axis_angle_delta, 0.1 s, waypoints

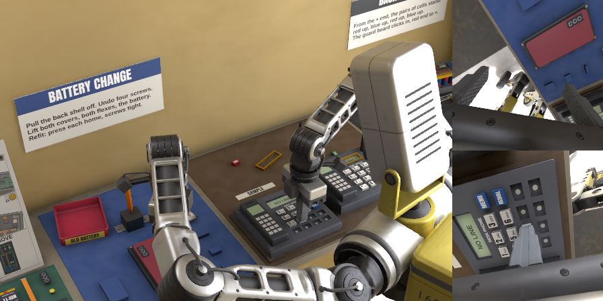R 322 -62 48, 1 0 -100, -94 35 -1, 0. L 408 280 186, 0 0 -100, 45 -89 0, 110. Base. Camera -405 1052 1235, 52 -61 -60, -77 -64 -1

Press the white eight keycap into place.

right position: 0.6 -0.8 1.0; rotation: -0.55 0.84 0.03 0.8; gripper: 3.4
left position: 0.1 0.0 0.0; rotation: -0.10 0.34 -0.94 0.3
base: 0.0 0.0 0.0
